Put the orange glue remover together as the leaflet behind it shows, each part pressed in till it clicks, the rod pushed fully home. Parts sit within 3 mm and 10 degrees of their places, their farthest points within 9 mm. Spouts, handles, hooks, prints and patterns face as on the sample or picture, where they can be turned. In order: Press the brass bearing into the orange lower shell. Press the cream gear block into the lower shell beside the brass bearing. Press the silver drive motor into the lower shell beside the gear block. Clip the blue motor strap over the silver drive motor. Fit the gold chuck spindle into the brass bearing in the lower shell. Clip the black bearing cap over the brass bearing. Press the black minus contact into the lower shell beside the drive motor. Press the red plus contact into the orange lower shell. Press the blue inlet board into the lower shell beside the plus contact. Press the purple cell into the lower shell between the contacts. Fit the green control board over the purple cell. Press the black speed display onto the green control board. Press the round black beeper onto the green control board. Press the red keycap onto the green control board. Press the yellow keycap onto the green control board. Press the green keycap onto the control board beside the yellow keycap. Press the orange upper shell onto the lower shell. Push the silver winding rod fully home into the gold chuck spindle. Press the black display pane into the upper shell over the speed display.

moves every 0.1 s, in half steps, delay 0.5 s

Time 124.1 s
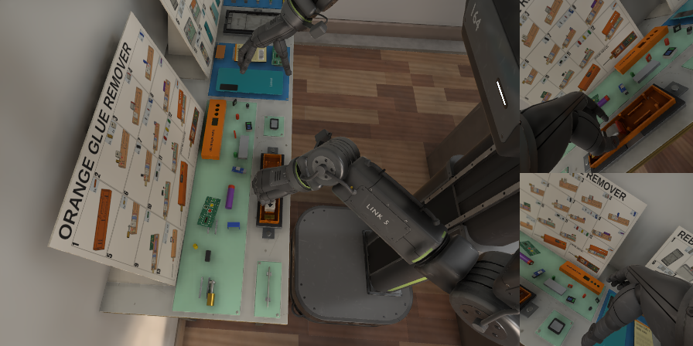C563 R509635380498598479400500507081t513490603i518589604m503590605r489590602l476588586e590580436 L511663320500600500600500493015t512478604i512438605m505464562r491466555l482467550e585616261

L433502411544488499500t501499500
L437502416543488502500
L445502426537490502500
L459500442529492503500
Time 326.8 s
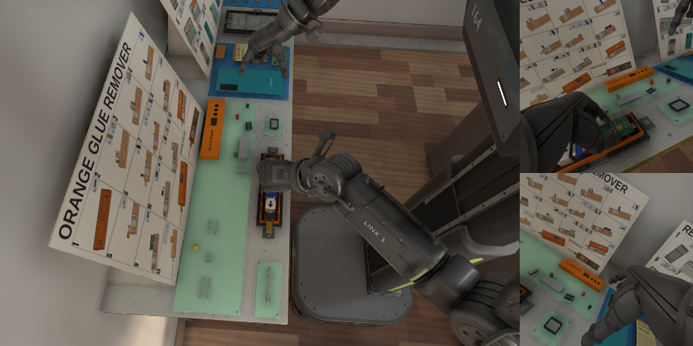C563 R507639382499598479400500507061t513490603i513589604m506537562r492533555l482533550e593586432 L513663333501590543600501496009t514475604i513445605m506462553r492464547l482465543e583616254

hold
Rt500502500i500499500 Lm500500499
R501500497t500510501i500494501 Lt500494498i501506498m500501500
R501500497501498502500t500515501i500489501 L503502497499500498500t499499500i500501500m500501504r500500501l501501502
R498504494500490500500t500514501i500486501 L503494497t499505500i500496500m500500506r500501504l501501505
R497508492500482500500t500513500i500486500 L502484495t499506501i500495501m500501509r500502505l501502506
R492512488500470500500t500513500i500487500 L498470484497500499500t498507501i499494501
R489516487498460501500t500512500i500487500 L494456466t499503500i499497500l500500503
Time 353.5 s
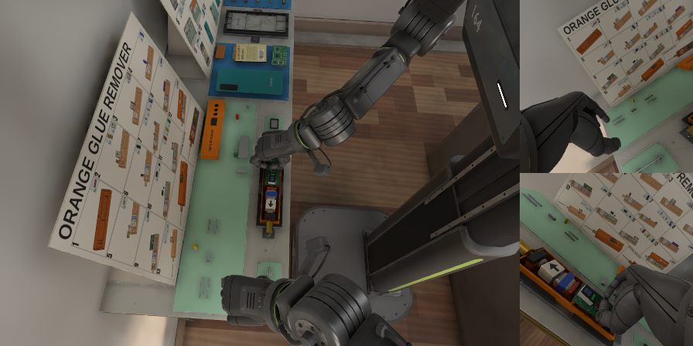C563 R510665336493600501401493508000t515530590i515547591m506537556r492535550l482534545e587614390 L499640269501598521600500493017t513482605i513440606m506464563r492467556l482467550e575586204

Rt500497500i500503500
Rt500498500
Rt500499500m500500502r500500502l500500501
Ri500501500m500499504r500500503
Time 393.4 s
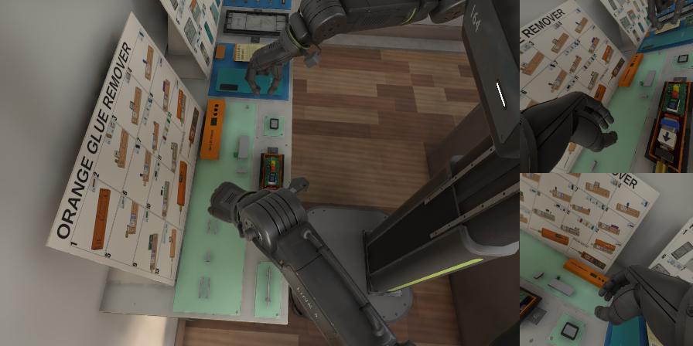C563 R508642375498598481401501514015t512526604i520553606m506554605r492534555l482533550e602605408 L494650308507599508578500437011t513471604i520447605m505449605r492466555l482467549e552602228

L489524597496544508500
L492520581498538507500
L495514559499528504500
L498508537
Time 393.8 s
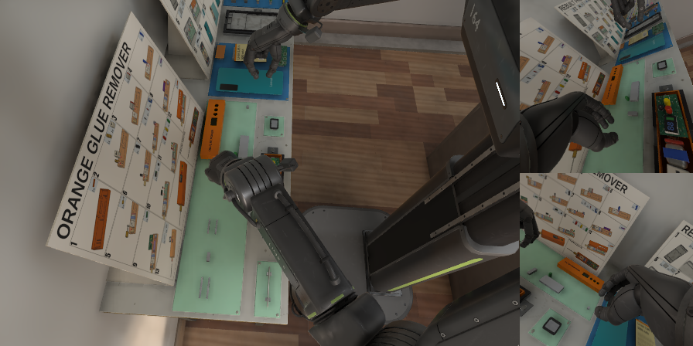C563 R507639382498598480400500507015t512526604i520553606m506554605r492534555l482533550e602599416 L492655327504600503555500417014t513474604i520447605m505447606r492466555l482467550e539603244

L500502517501508502500
hold
hold
hold
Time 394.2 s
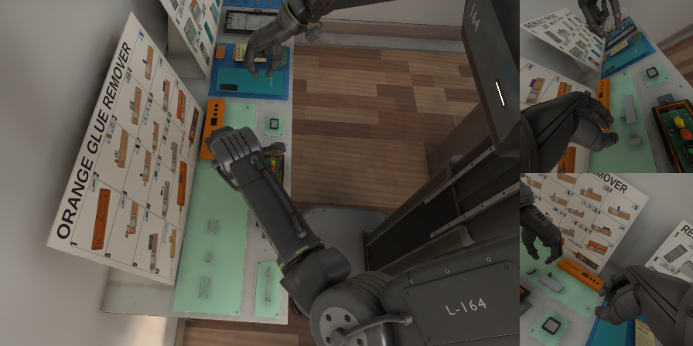C563 R507639382498598480400500507015t512526604i520553606m506554605r492534555l482533550e602599416 L490659341502600500537499407015t513474605i520447605m505447606r492466556l482467550e533602255

hold
hold
R503498497
R502498495
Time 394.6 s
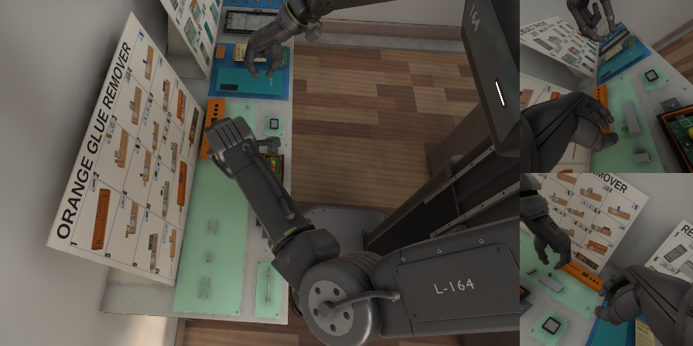C563 R507639382498598480400500507015t512526604i520553606m506554605r492534555l482533550e602599416 L490660345500600500530500404015t513474605i520447605m505447606r492466556l482467550e531601259

L501500496
hold
hold
L501498497
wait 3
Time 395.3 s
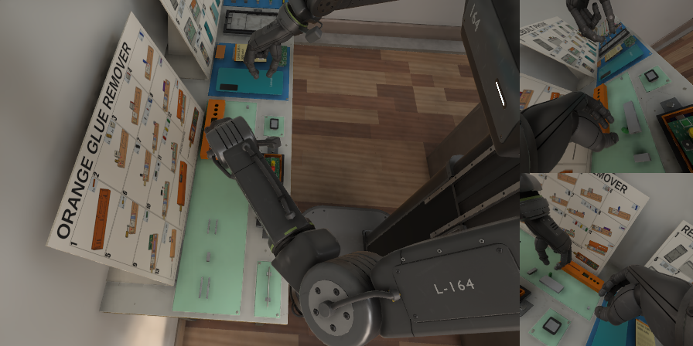C563 R507639382498598480400500507015t512526604i520553606m506554605r492534555l482533550e602600416 L490660345500600500529500404015t513474605i520447605m505447606r492466556l482467550e531601259

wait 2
L504500499
L506502500
L511510502
L517516505
L516524503
L511528502
L506530500501500502500
L504526501
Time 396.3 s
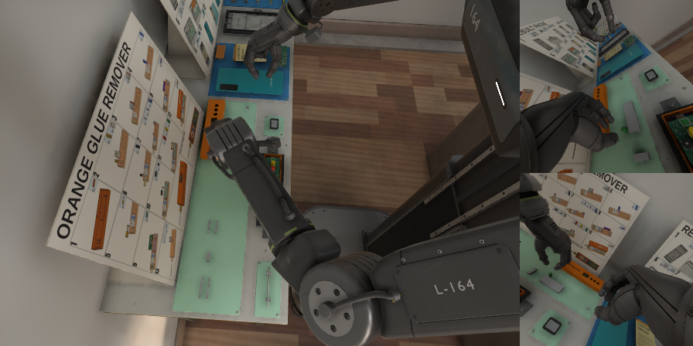C563 R507639382498598480400500507015t512526604i520553606m506554605r492534555l482533550e602600416 L490660345500600500529500404015t513474605i520447605m505447606r492466556l482467550e531601259

L502518499
L502510499
hold
hold
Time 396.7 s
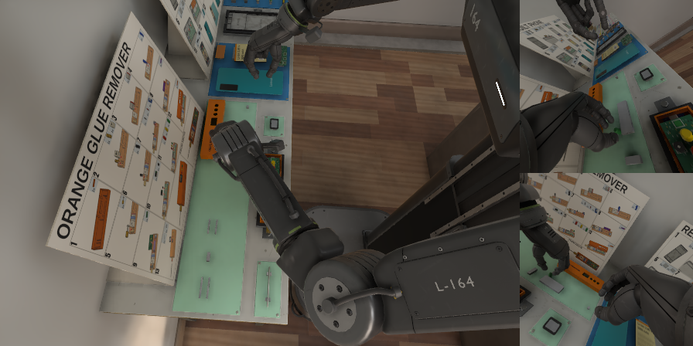C563 R507639382498598480400500507015t512526604i520553606m506554605r492534555l482533550e602600416 L492664346500600500529500404015t513474605i520447605m505447606r492466556l482467550e533602261

hold
hold
Lt500495500i500505500m500506500
hold
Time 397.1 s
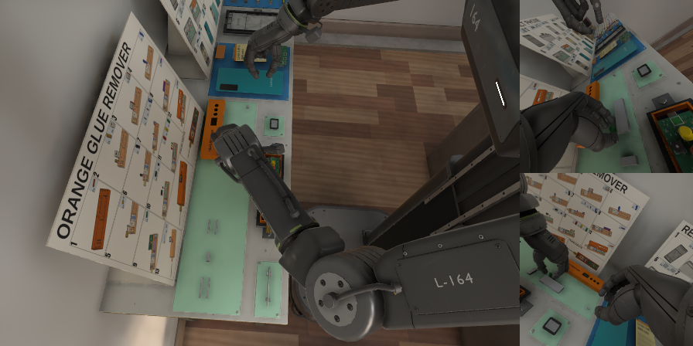C563 R507639382498598480400500507015t512526604i520553606m506554605r492534555l482533550e602600416 L492667346500600500529500404015t513474605i520447605m505447606r492466556l482467550e533603262

Lt500495500i500505500m500506499
Lt500495500i500505500m500506499
Lt500495500i500505500m500506500
Lt499500500i500506500m500503500
Lt500496499i499503499m500501499
L503500497t500495498r500500498l500500499
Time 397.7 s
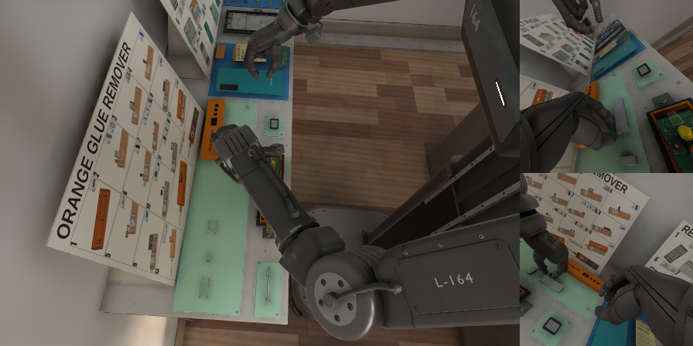C563 R507639382498598480400500507015t512526604i520553606m506554605r492534555l482533550e602600416 L492667346500600500529500404006t513470605i520451605m505452606r492466556l482467550e533603262

Lt500492498i499503499m500503499
Lt500494498l500500498
hold
hold
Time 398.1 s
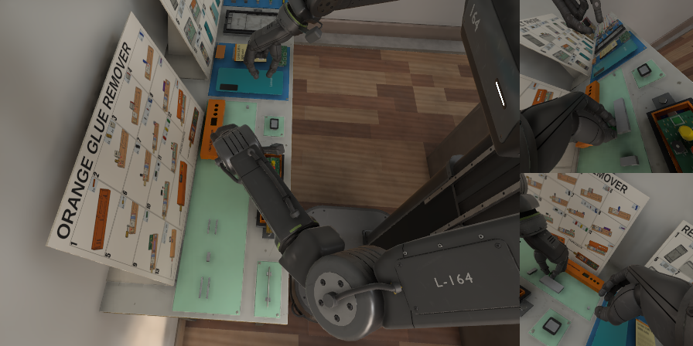C563 R507639382498598480400500507015t512526604i520553606m506554605r492534555l482533550e602600416 L492667346500600500530501404002t513469605i521453606m505455606r492466556l482467550e533603262

Li499504498r500499499
L504496499
L503490497
L503480497
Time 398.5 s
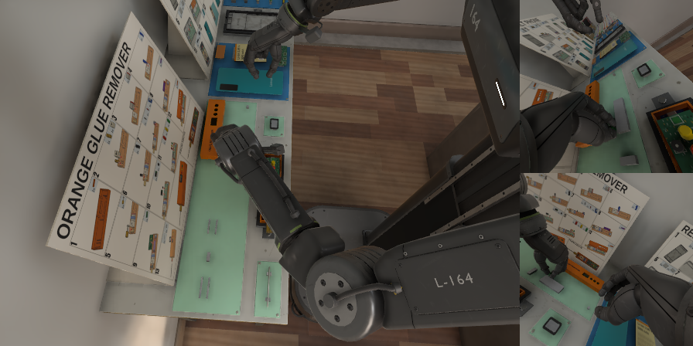C563 R507639382498598480400500507015t512526604i520553606m506554605r492534555l482533550e602600416 L492667346500600500530501404001t513468605i520454607m506455606r492466554l482467548e533603262

L503462497
L504448499
L508440497500494500500
R501500497 L513442495500488500500e498496477
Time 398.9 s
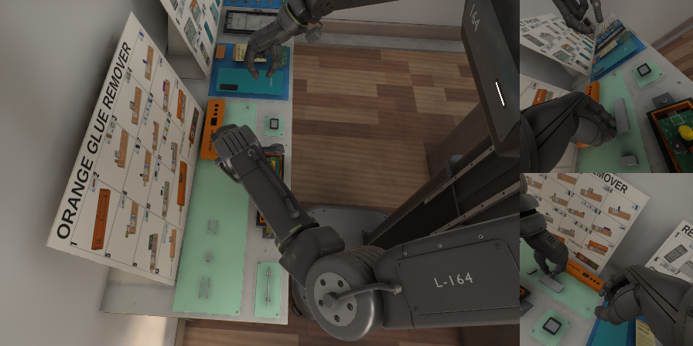C563 R507639382498598479400500507015t512526604i520553606m506554605r492534555l482533550e602600416 L492667346500600500530500404001t513468605i520454606m506455606r492466553l482467548e533603262

L523454492500478500500
L535470490500468500500
L544484487500458500500
L548492485500452500500
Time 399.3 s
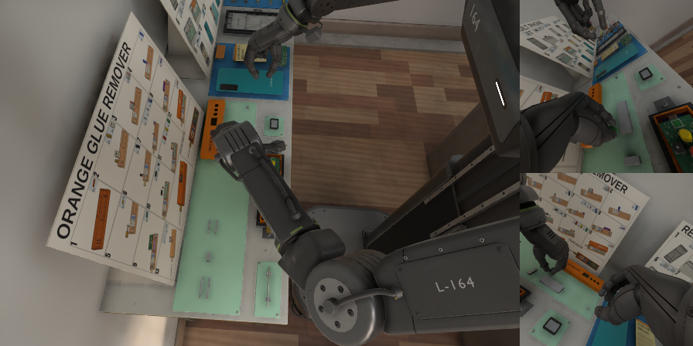C563 R507639382498598480400500507015t512526604i520553606m506554605r492534555l482533550e602600416 L492661346500600500530501404001t513468605i520454606m506455606r492465553l482467548e533602259

L550496487500450500500
L550498487500450500500
L550498487500450500500
L552498484500450500500
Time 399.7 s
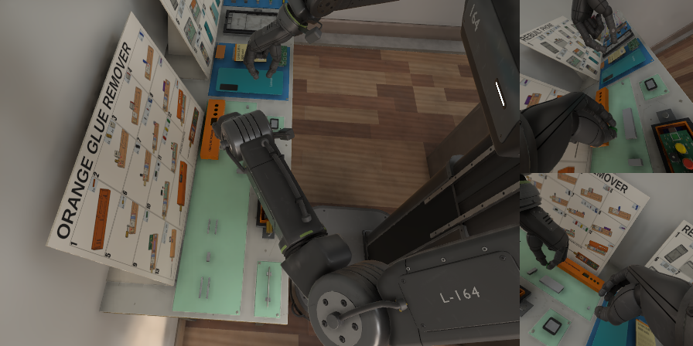C563 R507640382498598480400500507015t512526604i520553606m506554605r492534555l482533550e602600416 L495655345500600500538500408001t513468605i520454606m506455606r492465553l482467548e534603256

L550500485501450502500
L550502485501452502500
L540502488501460502500
L533504491500468500500
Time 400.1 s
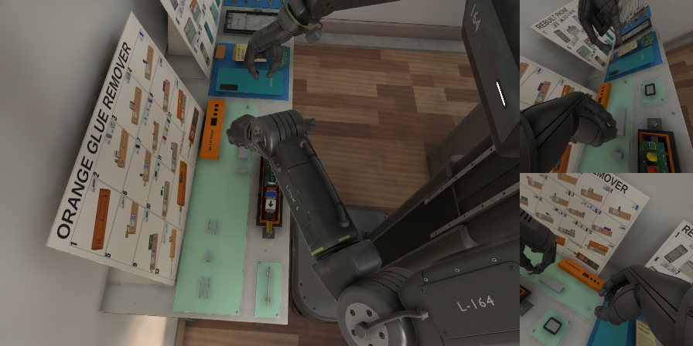C563 R507640381498598480400500507015t512526604i520553606m506554605r492534555l482533550e602600416 L502654344500600500560500420001t513468605i520454606m506455606r492465553l482467548e545609255

L521506493498480501500
L513506495498488501500
hold
hold
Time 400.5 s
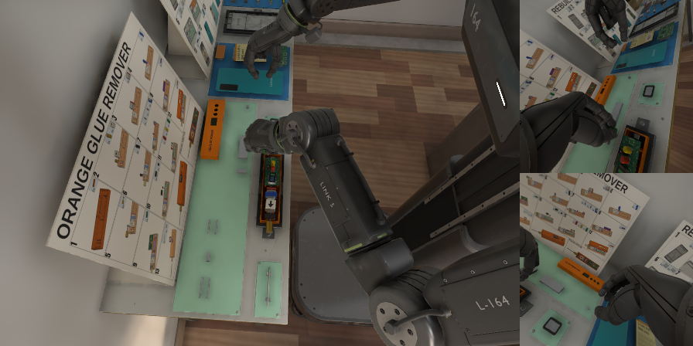C563 R507640381498598479400500507015t512526604i520553606m506554605r492534555l482533550e602600416 L509654341500600500579500439001t513468605i520454606m506455606r492465553l482467548e556613257

hold
hold
hold
hold
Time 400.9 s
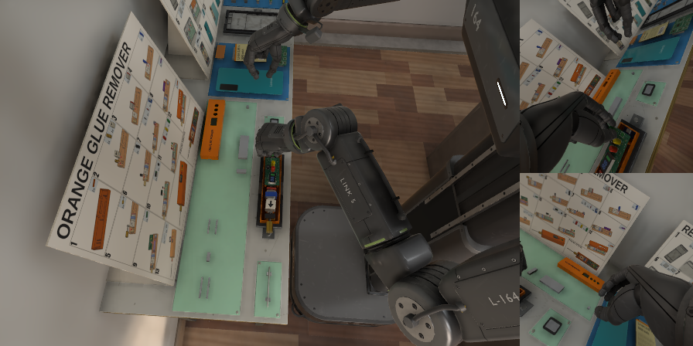C563 R507640382498598480400500507015t512526604i520553606m506554605r492534555l482533550e602600416 L513655340500600500587500451001t513468605i520454606m506455606r492465553l482467548e563615259

hold
L501500497
L501504497
L501514497502500499500
L501524496
L501526496
L501522497
L501514497
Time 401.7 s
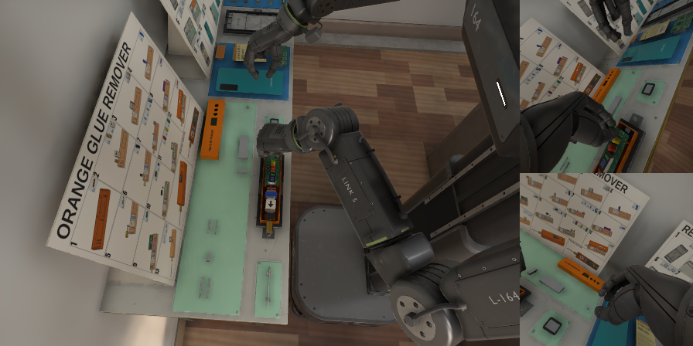C563 R507640381498598480400500507015t512526604i520553606m506554605r492534555l482533550e602600416 L514655340499600500587500451001t513468605i520454606m506455606r492465553l482467548e563615259

L502508499
hold
hold
hold
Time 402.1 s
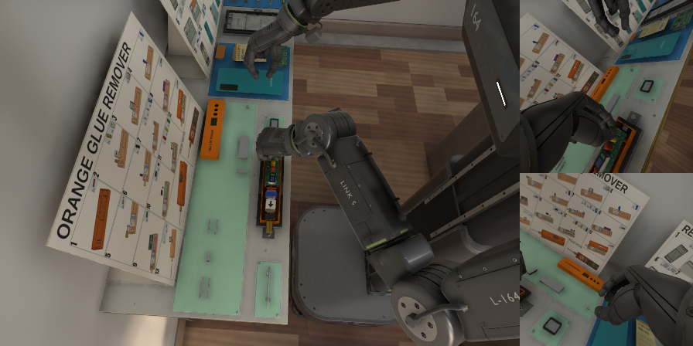C563 R507640381498598480400500507015t512526604i520553606m506554605r492534555l482533550e602600416 L513659340500600500587500451001t513468605i520454606m506455606r492465553l482467548e564615259

Lt501497499i500501499m500501499
Lt499500500i500500501m500500501
Lt500501500i500499500m500499500
Lt500502500i500499500m500498500
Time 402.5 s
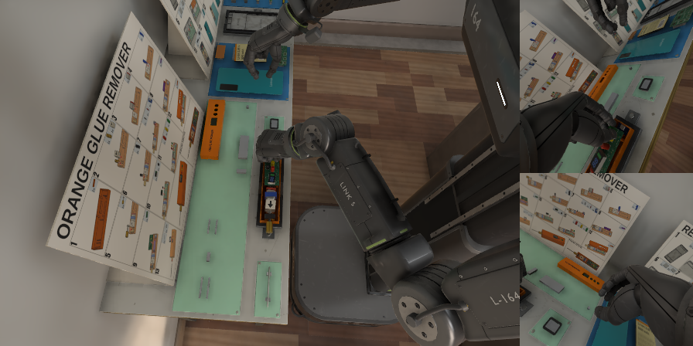C563 R507640381498598480400500507015t512526604i520553606m506554605r492534555l482533550e602600416 L513660340500600500587500452000t513468605i520454606m506456606r492465553l482467548e564615259

Lt500502500i499498499m500497500
Lt500503500i500495499m500496500
Lt500506499i500492498m500490499r500500501l500500501
Lt500504499i500490498m500493499
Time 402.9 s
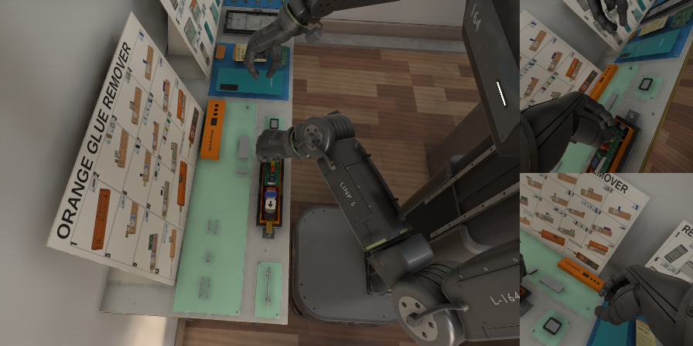C563 R507640381498598480400500507015t512526604i520553606m506554605r492534555l482533550e602600416 L513660340500600500587500452002t513469605i521453607m506456606r492465553l482467548e564615259

Lt500502500i500495500m500496500r500500502
Ll500500501
L503498497i500502500
L503494497r500501501l501500501
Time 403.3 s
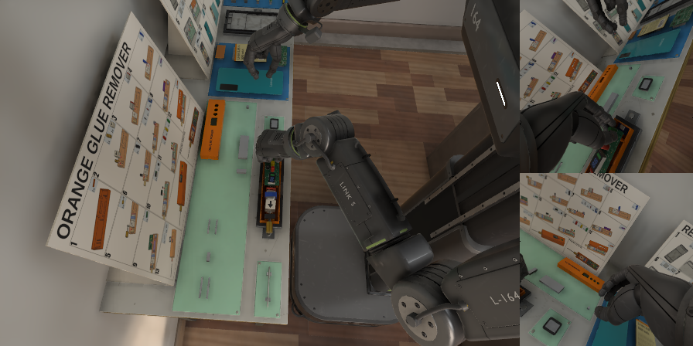C563 R507640382498598479400500507015t512526604i520553606m506554605r492534555l482533550e602600416 L513660340500600500587500451009t513473605i520451606m506451606r492465553l482467548e564615259

L499490498501500497500
L496482501502500495500
L489482504507500491500e478496499
L481486507512500485500
L479492507512500485500
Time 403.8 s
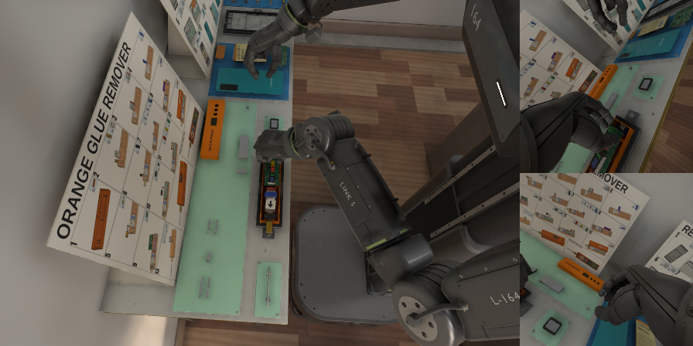C563 R507640381498598480400500507015t512526604i520553606m506554605r492534555l482533550e602600416 L513660340500600500587500451016t513475605i520446605m506446606r492466555l482467549e564615259

L481496507510498486500
hold
L496498501504500494500
hold
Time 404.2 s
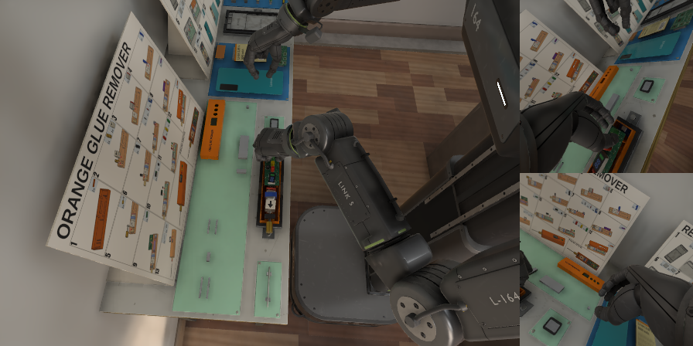C563 R507640381498598480400500507015t512526604i520553606m506554605r492534555l482533550e602600416 L513658341503600502587499451016t513475605i520447605m506447606r492466555l482467550e562615259

hold
hold
hold
L501500497
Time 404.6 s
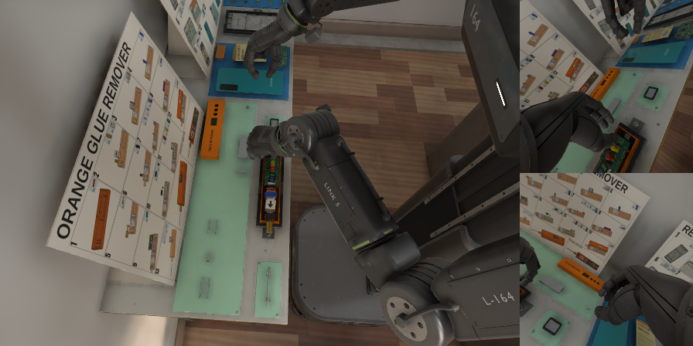C563 R507640381498598480400500507015t512526604i520553606m506554605r492534555l482533550e602600416 L510658342510599507588495452016t513475605i520447605m506447606r492466555l482467550e559614259

L501502497
L501504497
L501508497
L501510497
L502512499t500499500
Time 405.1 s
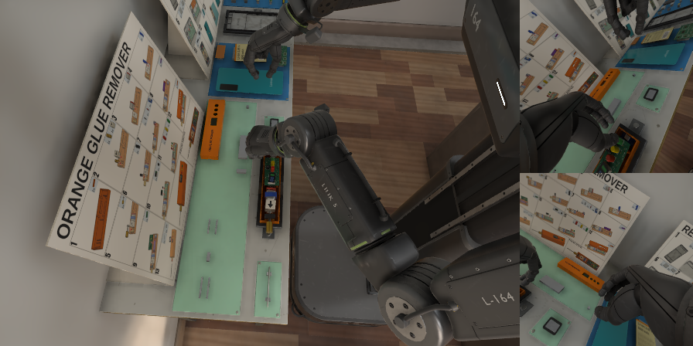C563 R507640381498598480400500507015t512526604i520553606m506554605r492534555l482533550e602600416 L510658342511599508587494451016t513475605i520447605m506447606r492466555l482467550e559614259

L502514499
hold
L501514497
hold
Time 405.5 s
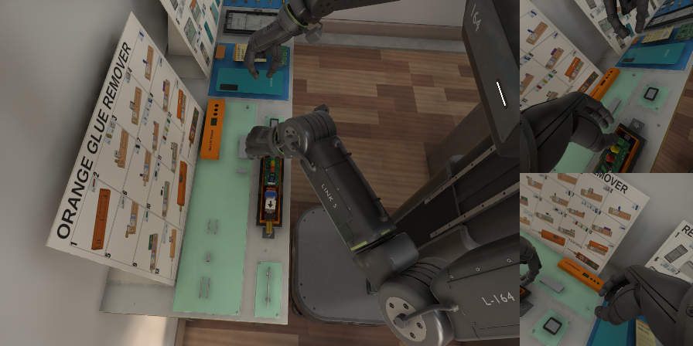C563 R507640381498598480400500507015t512526604i520553606m506554605r492534555l482533550e602600416 L510658342511599508587494451016t513475605i520447605m506447606r492466555l482467550e559614259

hold
L501516497
L501518497t501500500
L501520497
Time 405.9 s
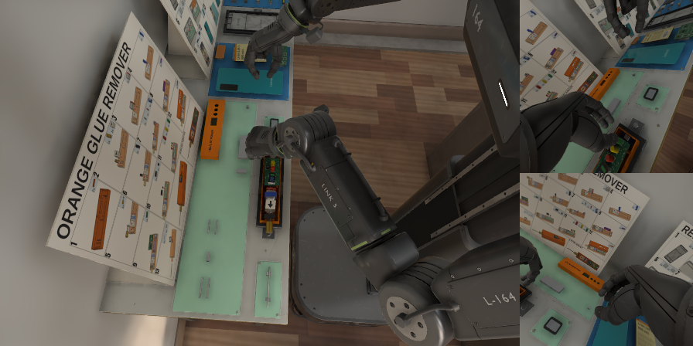C563 R508639381498598480400500507015t512526604i520553606m506554605r492534555l482533550e602600416 L510658342511599508587494451015t512474605i520447605m506447606r492466555l482467550e559614259

L501520497
hold
L501522497
hold
